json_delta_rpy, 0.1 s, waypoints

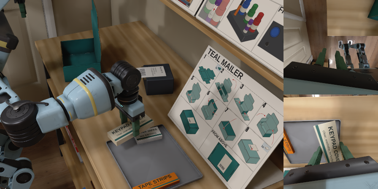R 468 -552 901, 6 2 -100, -17 99 1, 55. L 327 341 982, 1 -1 -100, -25 -97 0, 30. Base. Camera 108 -1347 1667, 37 72 -59, 89 -45 0

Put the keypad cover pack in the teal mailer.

{"right": {"position": {"x": -6.7, "y": 48.6, "z": 14.6}, "rotation": {"roll": 1.2, "pitch": -1.9, "yaw": 6.5}, "grip": 0.45}, "left": {"position": {"x": 0.1, "y": -0.7, "z": -0.5}, "rotation": {"roll": 0.0, "pitch": -0.2, "yaw": 0.1}}, "base": {"forward": -0.2, "left": -0.3, "turn_left": 0.0}}
